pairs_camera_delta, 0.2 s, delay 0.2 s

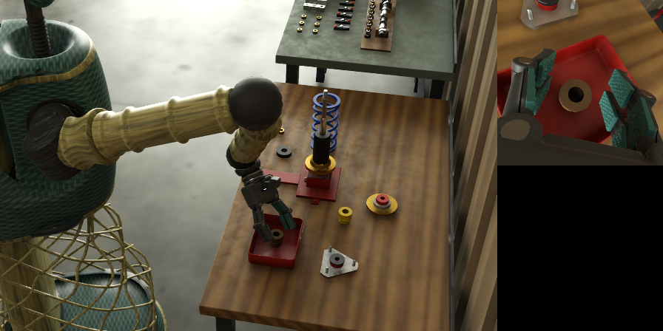R 81 178 2053, 43 90 0, -80 38 -47, 66. Base. Camera 1490, 0 -78 -63

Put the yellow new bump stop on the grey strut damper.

position x=+22 y=-67 z=-20 rotation rx=+0.1 ry=-7.1 rz=-5.7 | base forward=+0 left=+0 turn_left=+0.0
